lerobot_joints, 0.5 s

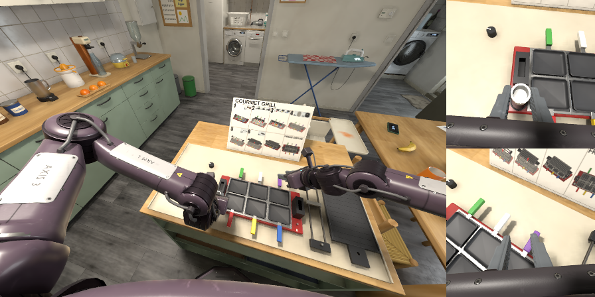R joints 113 76 -136 125 -27 -20 -80, 495 -235 143, 58 27 -76, 42 -91 0, 30. L joints 91 23 -115 129 -70 -55 0, 405 40 117, 63 -14 -77, -22 -98 0, 29. Torso joints 813. Base. Head 3 46. Camera 135 1 665, 69 4 -72, 5 -100 0
{"right_j1.pos": 112.8, "right_j2.pos": 76.2, "right_j3.pos": -136.0, "right_j4.pos": 125.0, "right_j5.pos": -27.1, "right_j6.pos": -19.6, "right_j7.pos": -80.5, "right_grip.pos": 27, "left_j1.pos": 90.8, "left_j2.pos": 23.2, "left_j3.pos": -114.6, "left_j4.pos": 128.7, "left_j5.pos": -70.5, "left_j6.pos": -54.5, "left_j7.pos": 0.4, "left_grip.pos": 26, "t1.pos": 813.0, "forward.pos": 0.0, "left.pos": 0.0, "turn_left.pos": 0.0, "pan.pos": 3.0, "tilt.pos": 46.1}

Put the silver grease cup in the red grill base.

{"right_j1.pos": 112.8, "right_j2.pos": 76.3, "right_j3.pos": -136.0, "right_j4.pos": 125.1, "right_j5.pos": -27.1, "right_j6.pos": -19.5, "right_j7.pos": -80.5, "right_grip.pos": 27, "left_j1.pos": 87.4, "left_j2.pos": 22.9, "left_j3.pos": -119.6, "left_j4.pos": 125.1, "left_j5.pos": -60.7, "left_j6.pos": -59.1, "left_j7.pos": -7.1, "left_grip.pos": 1, "t1.pos": 813.1, "forward.pos": 0.0, "left.pos": 0.0, "turn_left.pos": 0.0, "pan.pos": 3.1, "tilt.pos": 46.1}
